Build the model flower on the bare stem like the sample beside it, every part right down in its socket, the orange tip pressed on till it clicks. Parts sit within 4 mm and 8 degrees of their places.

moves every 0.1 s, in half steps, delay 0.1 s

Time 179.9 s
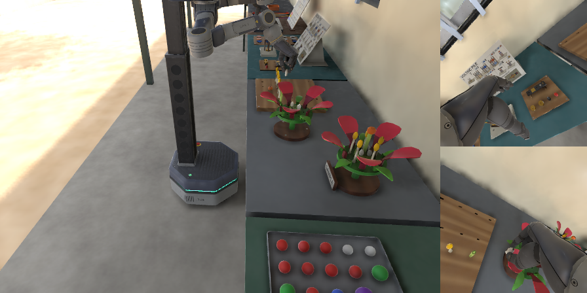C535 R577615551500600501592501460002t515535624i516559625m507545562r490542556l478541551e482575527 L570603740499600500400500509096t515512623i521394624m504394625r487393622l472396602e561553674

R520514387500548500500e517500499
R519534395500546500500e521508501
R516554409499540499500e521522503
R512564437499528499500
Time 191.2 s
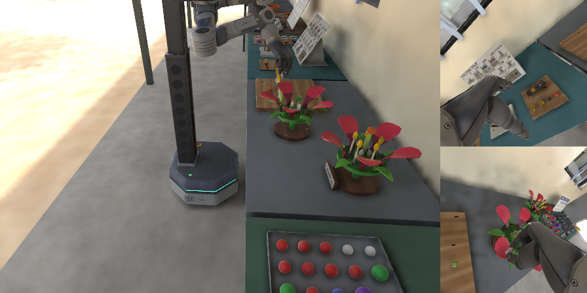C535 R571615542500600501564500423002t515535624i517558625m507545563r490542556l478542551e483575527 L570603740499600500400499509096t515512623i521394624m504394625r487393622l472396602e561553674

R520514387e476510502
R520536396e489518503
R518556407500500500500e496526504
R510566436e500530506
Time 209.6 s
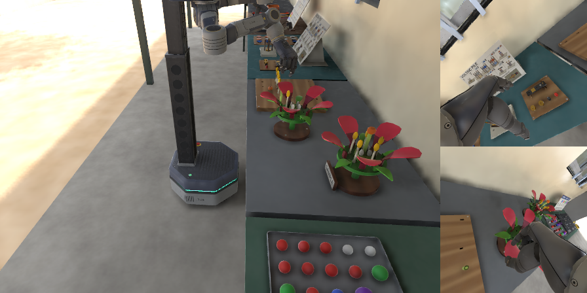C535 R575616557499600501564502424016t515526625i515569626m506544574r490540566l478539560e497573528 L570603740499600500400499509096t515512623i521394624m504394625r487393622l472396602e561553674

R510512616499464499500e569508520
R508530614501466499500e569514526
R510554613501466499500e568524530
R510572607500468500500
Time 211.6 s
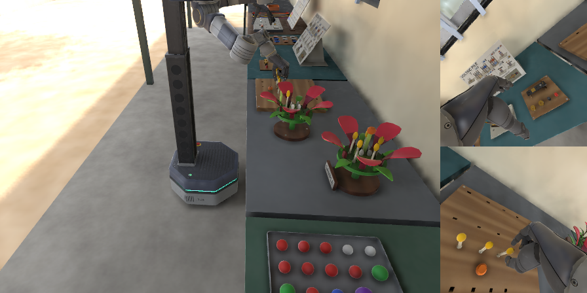C535 R580646606500600500594500465016t515526625i515569626m506544574r490540566l478539560e524587542 L570603740499600500400499509096t515512623i521394624m504394625r487393622l472396602e561553674

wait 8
R499500501t500505500i500493500
R500502503
Rt500505500i501492500
Rt500505500i501492500
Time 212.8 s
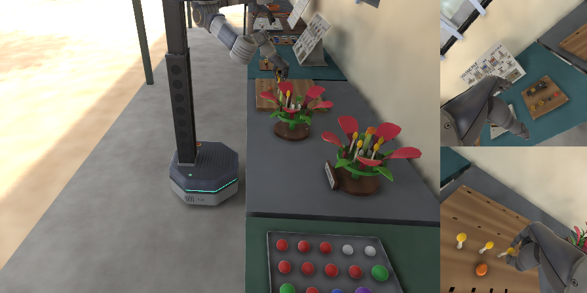C535 R580646606500600500594500465008t515530625i515563626m506544574r490540566l478539560e524587542 L570603740499600500400499509096t515512623i521394624m504394625r487393622l472396602e561553674

Rt500505500i501493500
R497498500t500502500i501494499
Rt500504498i501493497r500500499
Rt501509497i501490496m500500497r500500497l501500498
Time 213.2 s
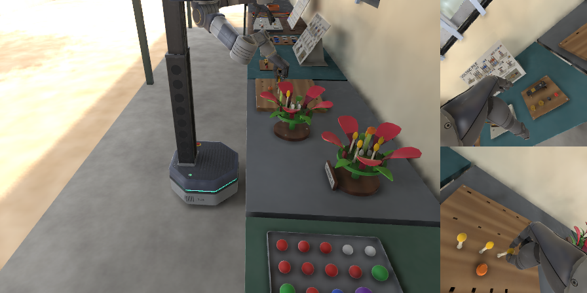C535 R580646606500600500594500465004t515532625i516557626m506544574r490540566l478539560e525588542 L570603740499600500400499509096t515512623i521394624m504394625r487393622l472396602e561552674

Rt502514496i502489496
R499498501i502489496m500500497r500500497l501500497
R499490501m500500497r500500497
R497478500t501512496m500500497r500500497l501500497
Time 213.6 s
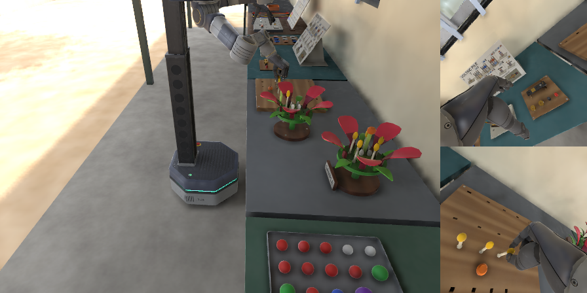C535 R580645606500600500594500465003t515533624i516557626m506544570r490540562l479539556e525587542 L570603740499600500400499509096t515512623i521394624m504394625r487393622l472396602e561553674

R497452500m500500497r500500497
R498428496e505464491
R499414477500502500500m500500497r500501497l500500498e495452482
R501408455500504500500e475450471
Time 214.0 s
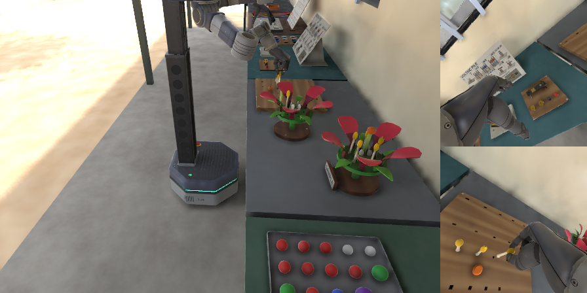C535 R580634605500600500594500465003t515533624i516557626m506544568r490540560l479539554e525583541 L570603740499600500400499509096t515512623i521394624m504394625r487393622l472396602e561552674

R501408422500508500500e449452464
R502408395500512500500t502512497m500500497r500501498l500501499e426454456 Le501508499
R501410381500514500500e418456459
R504412375500514500500e417460466
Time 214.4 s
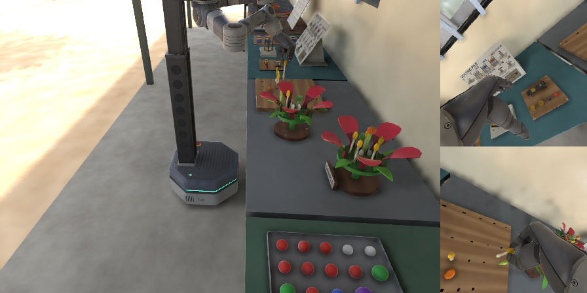C535 R581614586500600500591500459003t515533624i516557626m506544564r490541557l479540552e514573533 L570603740499600500400499509096t515512623i521394624m504394625r487393622l472396602e561553674

R504424375500514500500m500501499r499501499l500501499e426472477
R504444375500514500500e433482484
R504470375500514500500e442498489
R504492375500514500500e453506495
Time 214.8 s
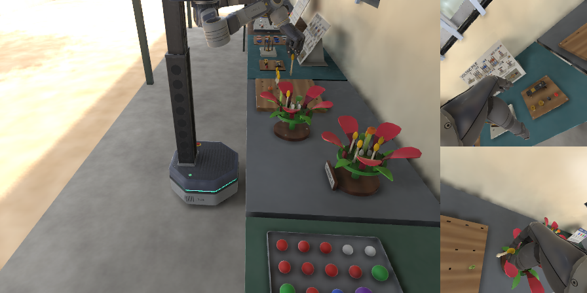C535 R582600558500600500586500449003t515533624i516557626m506545563r490542556l478541551e497566528 L570603740499600500400499509096t515512623i521394624m504394625r487393622l472396602e561554674

R501514378500514500500e462518497
R501534384499514499500e470522500
R502556409499512499500
R501574438499508499500
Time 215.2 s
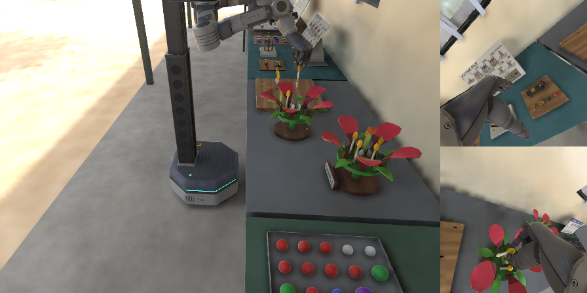C535 R584604532500600501580501441003t515533624i516557626m506545563r490542556l478541551e488569527 L570603740499600500400500509096t515512623i521394624m504394625r487393622l472396602e561554674

R499578469
R498564493
R499542501e502518504
R497520503
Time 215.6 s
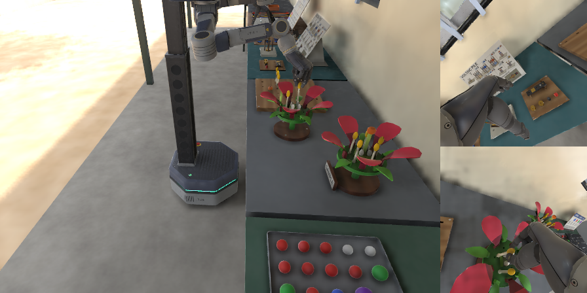C535 R584620526500600501579500439003t515533624i516557626m506545563r490542556l478541551e485579528 L570603740499600500400499509096t515512623i521394624m504394625r487393622l472396602e561554674

R497506503
hold
hold
hold
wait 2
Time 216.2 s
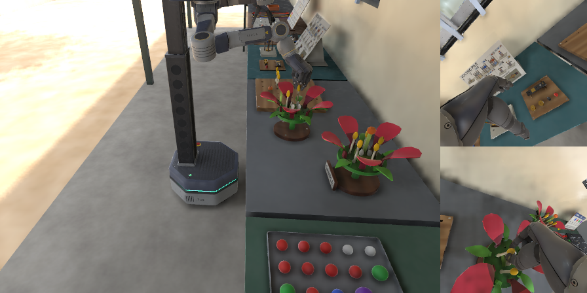C535 R584622526500600501579500439003t515533624i516557626m506545563r490542556l478541551e485579528 L570603740499600500400499509096t515512623i521394624m504394625r487393622l472396602e561554674

R499496504
Rt503512496r500501500l500501500
hold
hold
hold
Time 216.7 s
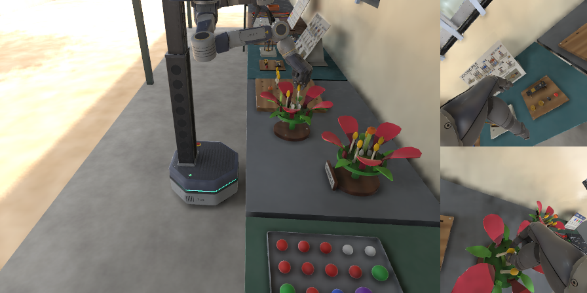C535 R584621526500600501579500439003t516533624i516557626m506545563r490543556l478542551e485579528 L570603740499600500400499509096t515512623i521394624m504394625r487393622l472396602e561554674

hold
hold
R496502502
R494504500
R496506502
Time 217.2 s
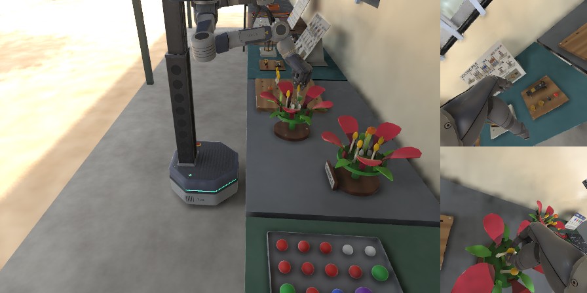C535 R584622526500600501579500439003t516533624i516557626m506545563r490543556l478542551e485580528 L570603740499600500400499509096t515512623i521394624m504394625r487393622l472396602e561554674

R497506500500502500500
R499506501499506501500
R500506503499510501500
R502502504499508501500
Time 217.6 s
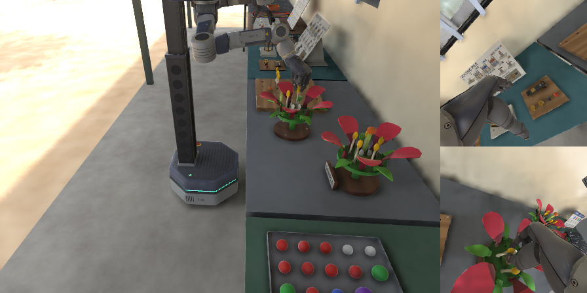C535 R584624525500600500577500436003t516533624i516557626m506545563r490543556l478542551e485580528 L570603740499600500400500509096t515512623i521394624m504394625r487393622l472396602e561554674

hold
hold
hold
hold
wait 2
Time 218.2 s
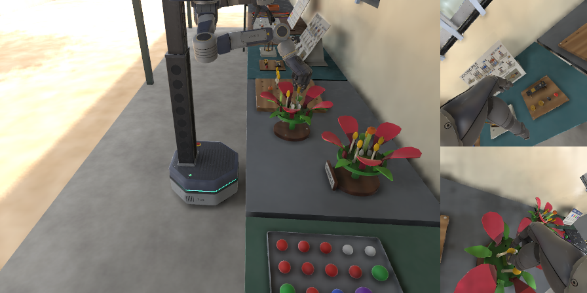C535 R584624526499600500576500434003t516533624i516557626m506545563r490543556l478542551e486580528 L570603740499600500400499509096t515512623i521394624m504394625r487393622l472396602e561554674

R499506501
R497512503
R497512503
R499508501
R499504501
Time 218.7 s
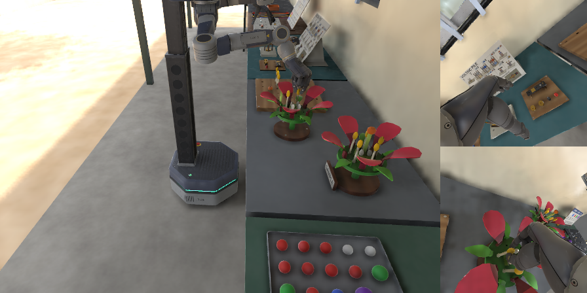C535 R584626526499600500576501435003t516533624i516557626m506545563r490543556l478542551e486582529 L570603740499600500400499509096t515512623i521394624m504394625r487393622l472396602e561554674

hold
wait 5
Rt500506498i500494498
R499498501t500501500i500499500
R499496501t500499500i500502500
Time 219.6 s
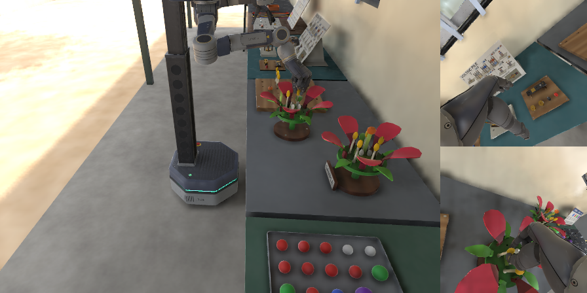C535 R584627526499600500576501435004t516532624i516557626m506545563r490543556l478542551e486582529 L570603740499600500400499509096t515512623i521394624m504394625r487393622l472396602e561554674

Rt500497500i500503500
R497498503t501496500i500504500
Rt500493500i499509500m500500502r500499502l500499501
Rt500496500m500498506r500499504l501497503
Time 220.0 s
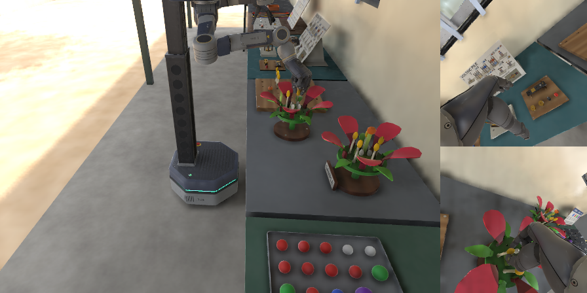C535 R584627525499600500576501435009t516529624i516560626m506545563r490543556l478542551e486582529 L570603740499600500400499509096t515512623i521394624m504394625r487393622l472396602e561554674

Rt499498500m500499504l500499503
Rm500499506r500499506l501499505
Rm500500505l501499504
Rm500500505r500499505l501499504
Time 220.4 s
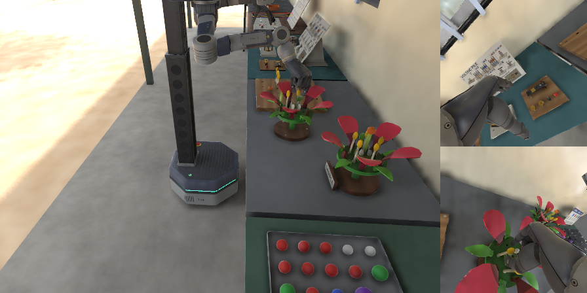C535 R584627526499600500576501435016t515525624i515568626m506544568r490541561l478540555e486582529 L570603740499600500400499509096t515512623i521394624m504394625r487393622l472396602e561554674

Rm500500502r500500502
R499492501m500500502r500500502
R499484501l500500501
R499470504e504480496
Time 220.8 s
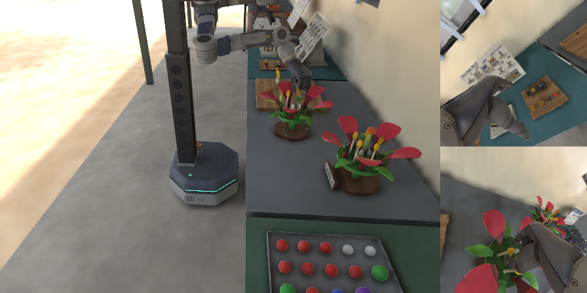C535 R584626525499600500576500435016t515525624i515568626m506543573r490541565l479539559e486582529 L570603740499600500400499509096t515512623i521394624m504394625r487393622l472396602e561554674

R497452509e508470494
R497452527e510476495
R495470555e515488498
R496486586500498500500e523494499
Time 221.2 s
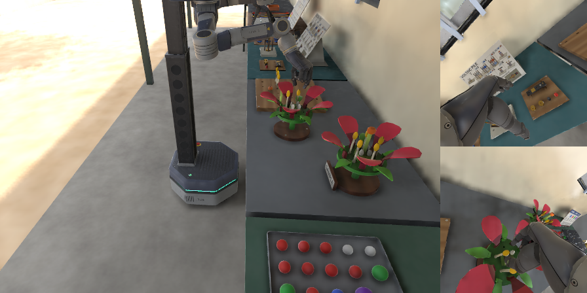C535 R584618528499600500576500435016t515525624i515568626m507543574r490541566l478539560e487577528 L570603740499600500400499509096t515512623i521394624m504394625r487393622l472396602e561553674

R497494609500496500500e538500503
R497498623500496500500e553500505
R495500629501496501500e561502508
R495498629500496500500e577496514
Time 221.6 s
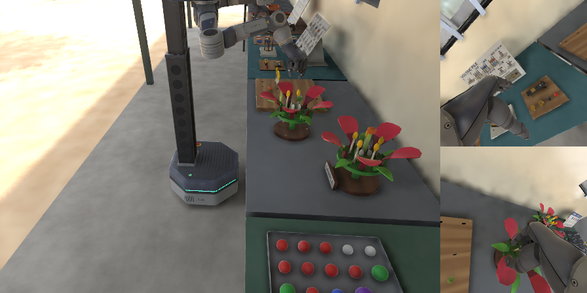C535 R583617553500600500577500436016t515525624i515568626m507543574r490541566l478539560e498577529 L570603740499600500400499509096t515512623i521394624m504394625r487393622l472396602e561553674

R495498629500496500500e587498521
R495504629500496500500e596504532
R495512629501496501500e602510546
R496530628501496501500e601518556
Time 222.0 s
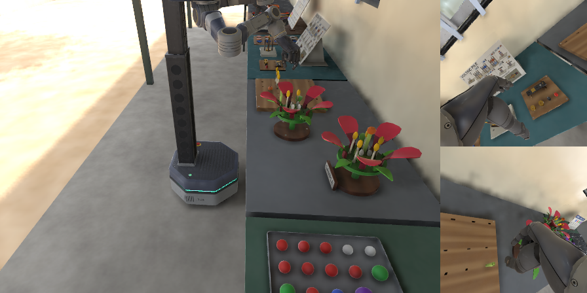C535 R582617578500600499579500439016t515525624i515568626m507543574r490541566l478539560e513577533 L570603740499600500400499509096t515512623i521394624m504394625r487393622l472396602e561554674

R496554628500496500500e597530569
R495574623500496500500e586540578
R494584615500496500500e571548582
R495582591e548548569
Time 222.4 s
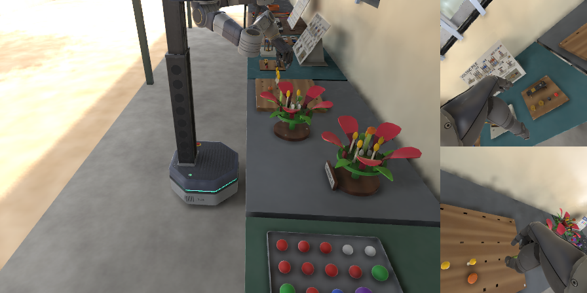C535 R581630608499600500581500441016t515525624i515568626m507543574r490541566l478539560e537585552 L570603740499600500400499509096t515512623i521394624m504394625r487393622l472396602e561553674

R495574558501498499500e524538547
R497554530501498499500
R498530511
R499514501
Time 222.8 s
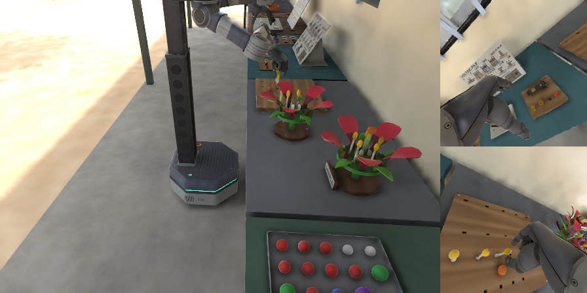C535 R581645620500600500582500442016t515525624i515568626m507543574r490541566l478539560e540592560 L570603740499600500400499509096t515512623i521394624m504394625r487393622l472396602e561554674

hold
hold
hold
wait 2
R497498497
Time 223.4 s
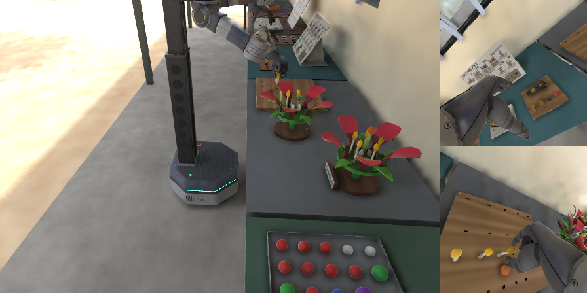C535 R581646620500600500582500442016t515525624i515568626m507543574r490541566l478539560e540592559 L570603740499600500400499509096t515512623i521394624m504394625r487393622l472396602e561554674

hold
hold
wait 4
R499502499t500505500i500493500
R500502500
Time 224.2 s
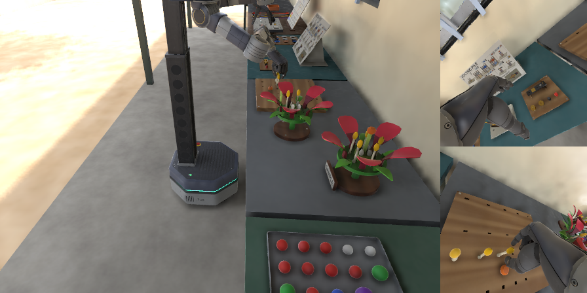C535 R581646619500600500582500442016t515525624i515568626m507543574r490541566l478539560e540592559 L570603740499600500400499509096t515512623i521394624m504394625r487393622l472396602e561554674

R500502500t500505500i501493499
Rt500504500i501492500
Rt500504500
Rt500504500i501494500
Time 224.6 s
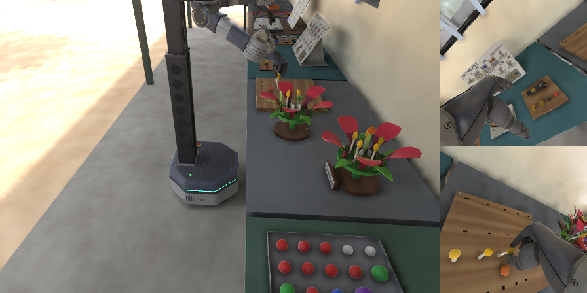C535 R581646619500600500582500442005t515531625i516559626m507543574r490541566l478539560e540592559 L570603740499600500400499509096t515512623i521394624m504394625r487393622l472396602e561554674

Rt500503499i501495498
Rt500507498i501492497m500500498r500500498l500500498
Rt501512496i502488495m500500497r500500497l501500497
R497498500t501513496m500500497r500500497
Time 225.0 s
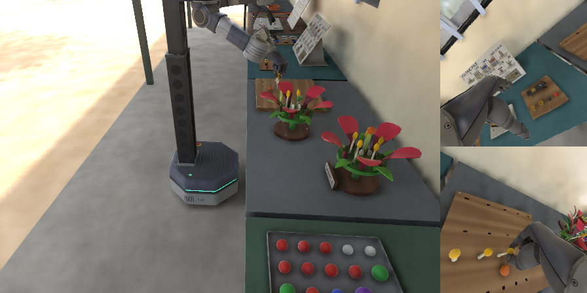C535 R581646619500600500582500442003t515532624i516556626m507544572r490541564l479539558e540592559 L570603740499600500400499509096t515512623i521394624m504394625r487393622l472396602e561554674

R497490500i502488496m500500497r500500497l501501497
R497476500m500500497r500500497
R497452500m500500497r500500497l501500498
R498428496m500500497r500500497l500500498e511466494
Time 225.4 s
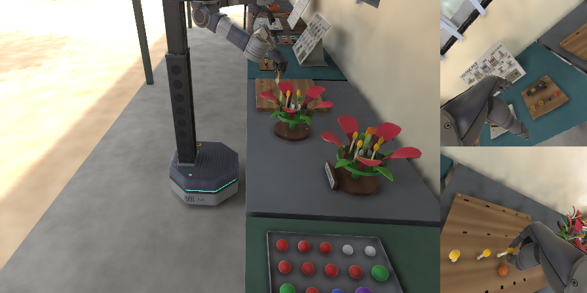C535 R581643619500600500582500442003t515533624i517557626m507544569r490541561l479540555e540591559 L570603740499600500400499509096t515512623i521394624m504394625r487393622l472396602e561554674

R499414477e502456480
R501410452t502512497m500500497r500501497l500500498e487438458
R505410418e461422431
R507408389m500500497l500501498e433428419
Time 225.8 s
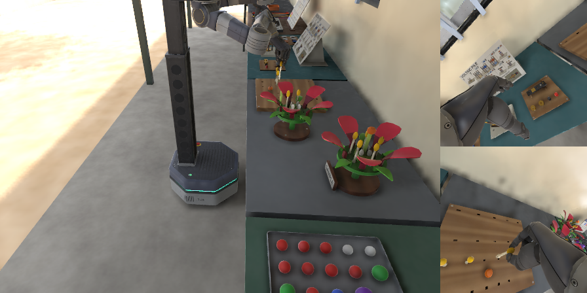C535 R582624612500600500582500442003t515533624i517557626m507544565r490541558l479540553e540582554 L570603740499600500400499509096t515512623i521394624m504394625r487393622l472396602e561553674

R507408375m500501498r500501498e412446418
R507410370e403460429
R508412368e406464445
R509420369e414474458
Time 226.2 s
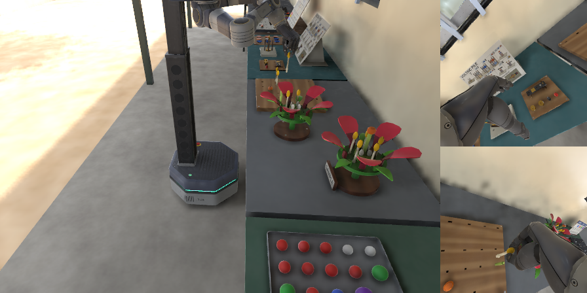C535 R584602580500600500582500442003t515533624i517557626m507545563r490542556l478541551e517567534 L570603740500600500400500509096t515512623i521394624m504394625r487393622l472396602e561553674

R508446371e421490470
R508470371e424502476
R509486369e440516485
R508498368e452530490
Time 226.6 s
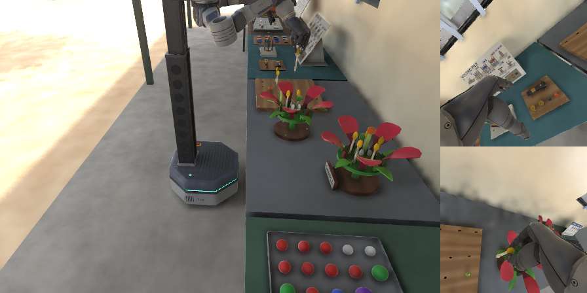C535 R587594555500600500582501442003t515533624i517557626m507545563r490542556l478541551e504566529 L570603740500600500400500509096t515512623i521394624m504394625r487393622l472396602e561553674

R507506370e466524496
R508514374e470518497
R507534389
R504558408
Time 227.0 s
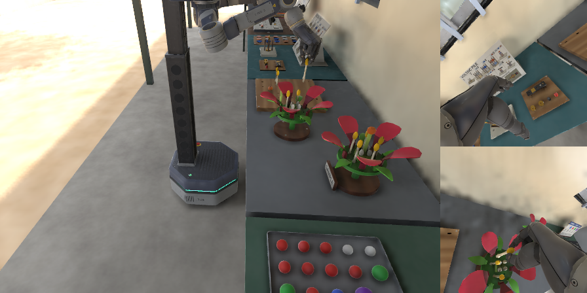C535 R589596527500600501582501442003t515533624i517557626m507545563r490542556l478541551e495571527 L570603740500600500400500509096t515512623i521394624m504394625r487393622l472396602e561553674

R502576442
R500584473e492540506
R500580494
R500566503
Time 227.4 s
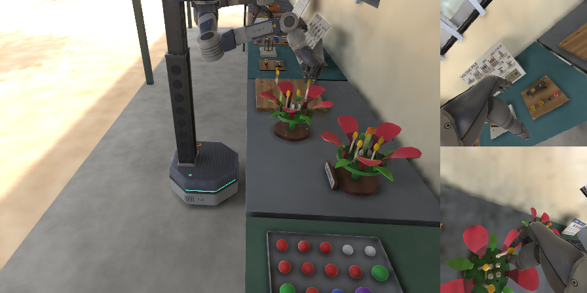C535 R590615515500600500582501442003t515533624i517557626m507545563r490542556l478541551e491581529 L570603740499600500400499509096t515512623i521394624m504394625r487393622l472396602e561554674

R500542506500500500500
R499520504
hold
hold
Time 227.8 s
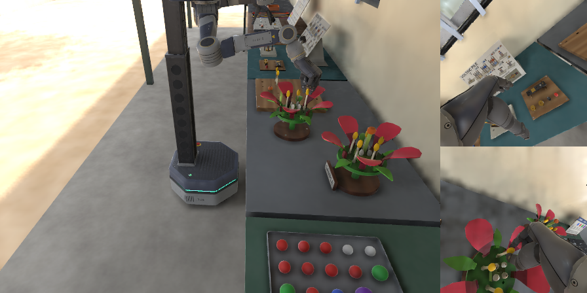C535 R590622515499600501582501442003t515533624i517557626m507545563r490542556l478541551e491585530 L570603740499600500400499509096t515512623i521394624m504394625r487393622l472396602e561554674

hold
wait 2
R499498504t503512496r499501500l500501500
hold
hold
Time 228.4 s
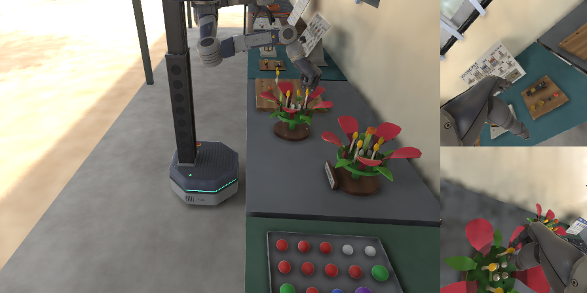C535 R590622515500600500582501442003t516533624i517557626m507545563r490542556l478541551e491585530 L570603740499600500400499509096t515512623i521394624m504394625r487393622l472396602e561554674

R497496503
hold
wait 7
R499500501
R500502500
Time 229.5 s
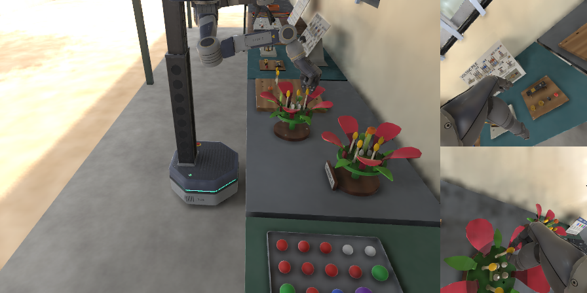C535 R590622516499600500582501442003t517533624i517557626m507545563r490543556l478542551e491585530 L570603740499600500400499509096t515512623i521394624m504394625r487393622l472396602e561554674

R501502499
R500502500
R500504500t500511497
R499506501
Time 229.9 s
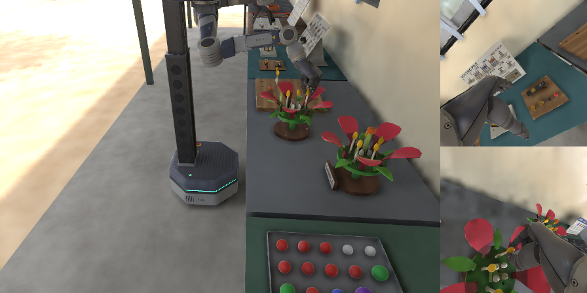C535 R590622515499600501582501442003t517533624i517557626m507545563r490543556l478542551e491585530 L570603740499600500400499509096t515512623i521394624m504394625r487393622l472396602e561554674

R493506504496498496500
R490504507494498492500
R493502507496498493500
hold
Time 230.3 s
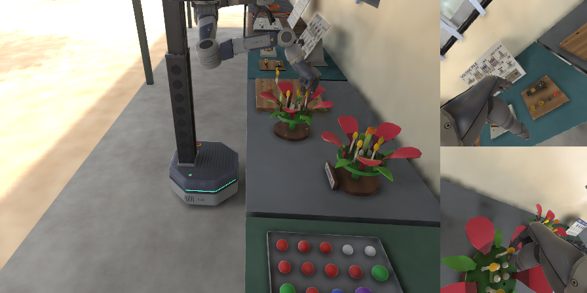C535 R590624515502600498582497443003t516533624i517557626m507545563r490543556l478542551e489588530 L570603740499600500400499509096t515512623i521394624m504394625r487393622l472396602e561554674

R497498503
hold
hold
hold
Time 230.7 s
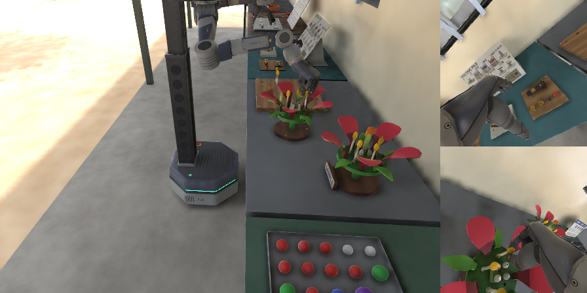C535 R590624515503600497583496444003t516533624i517557626m507545563r490543556l478542551e488588530 L570603740499600500400499509096t515512623i521394624m504394625r487393622l472396602e561554674

hold
R497504503
R499510501501500501500
R499512501
R500508503
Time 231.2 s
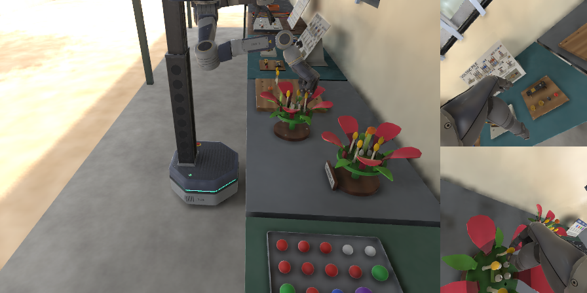C535 R590626515503600498582497444003t516533624i517557626m507545563r490543556l478542551e488589531 L570603740499600500400499509096t515512623i521394624m504394625r487393622l472396602e561554674

R499504501
hold
R497498503
hold
hold
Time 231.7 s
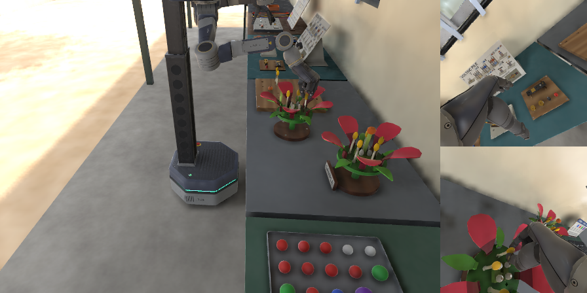C535 R590627515503600498583497444003t516533624i517557626m507545563r490543556l478542551e488589531 L570603740499600500400499509096t515512623i521394624m504394625r487393622l472396602e561554674

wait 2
Rt501506499i501493498
R499496501t501500500i500499500
Rt500499500i500501500
Rt500497500i500503500
Rt500497499i500504499
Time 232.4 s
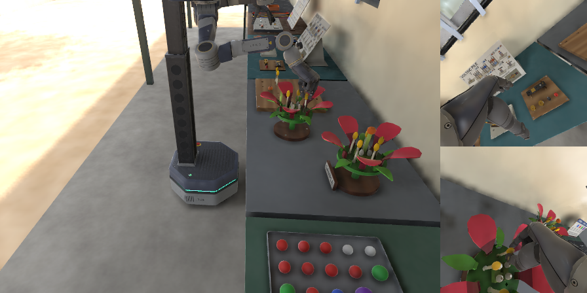C535 R590627515503600498583497444005t516531625i516558626m507545563r490543556l478542551e488589531 L570603740499600500400499509096t515512623i521394624m504394625r487393622l472396602e561554674

Rt500493499i499510499m500500502r500499502l500499501
Rt500495500m500499505r500498504l500500503
Rt499498500i499506500m500499504r500499503l500499504
R497498503i499501500m500499507r500499506
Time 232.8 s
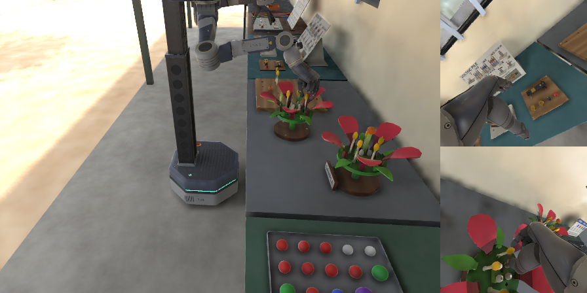C535 R590627515503600498583497444015t516525624i516567625m507544565r490542558l478541552e488589531 L570603740499600500400499509096t515512623i521394624m504394625r487393622l472396602e561554674

Rm500500506l501498505
Rr500499505l501498503
Rr500500502l501499503
R497492503m499500502r500500502e503490497
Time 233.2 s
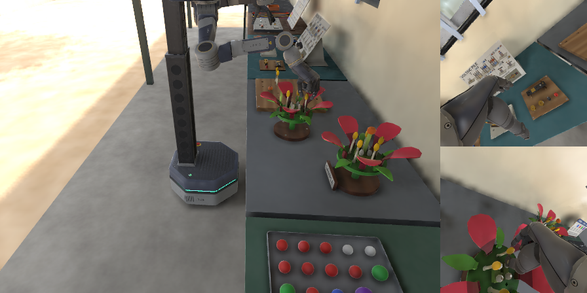C535 R590627515503600498583497444015t515526624i515568625m507543572r490540564l478539558e488589531 L570603740499600500400499509096t515512623i521394624m504394625r487393622l472396602e561554674

R497484503
R499468504m500500501
R497452509
R497452527
